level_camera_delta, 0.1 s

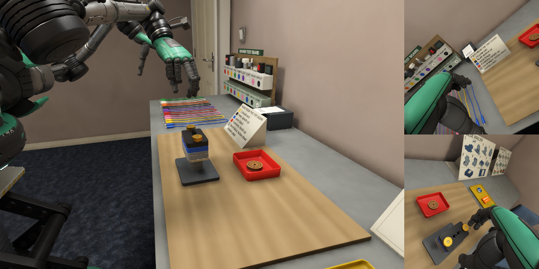R -55 121 603, 1 100 0, 64 0 -76, 58, tips 15 11 124, 24 84 125, 6 84 125, -10 40 66, -22 40 59. L -171 98 846, 0 100 0, -98 0 -22, 96, tips 15 12 123, 21 -106 124, 4 -106 125, -12 -107 122, -28 -104 102. Camera 1165, -1 39 92, 100 3 0

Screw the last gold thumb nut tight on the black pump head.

R472451494500500500532t501481500i500518500m500518500r500500500l500500500 L500500500
